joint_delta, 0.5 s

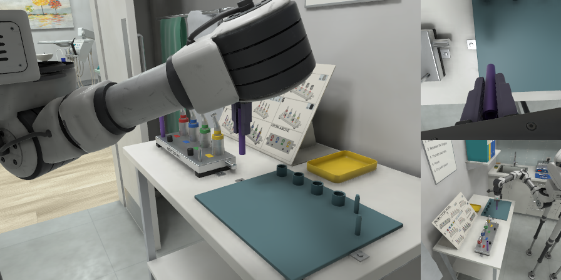R joints 63 108 -77 117 -68 93 54, 648 -7 149, 0 -1 -100, 4 -100 1, 14. Torso joints 612. Base. Camera 155 -544 370, 57 76 -32, 79 -61 -5

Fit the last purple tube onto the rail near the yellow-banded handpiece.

R324508499486509498662495 T499 B500500500
